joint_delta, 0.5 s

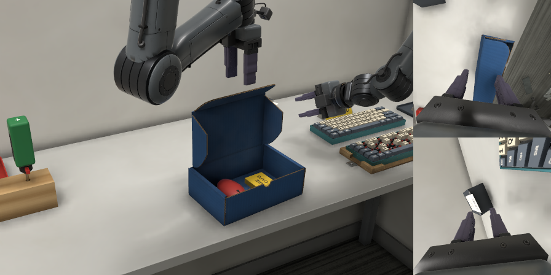R joints -18 50 -66 89 50 1 -34, 258 -299 911, 85 19 -50, -52 7 -85, 36. L joints 1 13 -68 122 25 -114 134, 193 -14 1085, -7 0 -100, -100 1 7, 60. Torso joints 691. Base. Camera -701 688 1518, 73 -50 -47, -56 -83 1

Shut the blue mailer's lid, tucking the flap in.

R596493470422447579428496 L497502503502501502495500 B500500500
